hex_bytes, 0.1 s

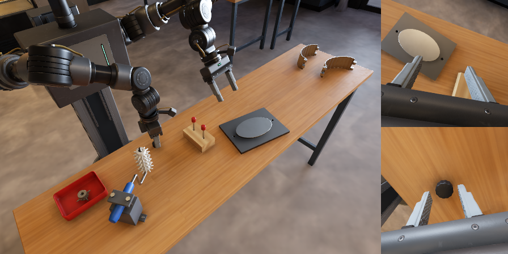R -175 710 619, 0 100 0, 42 0 -91, 47. L 109 541 690, 42 81 -40, -69 0 -72, 75. Camera 747, -3 72 69, 100 5 0

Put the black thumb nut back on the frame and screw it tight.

8018028478007FF87C93680080080080080080050F
